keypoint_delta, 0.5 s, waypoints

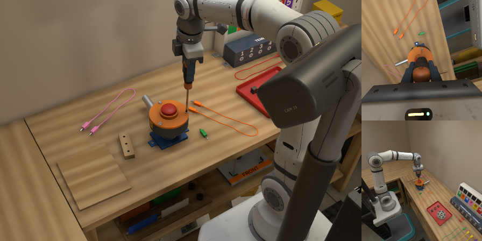R 40 801 990, 0 100 1, 26 1 -97, 31. Base. Camera 1920, 2 71 71, 100 -2 0

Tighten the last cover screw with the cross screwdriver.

R499503502546501476453500524 B500500500
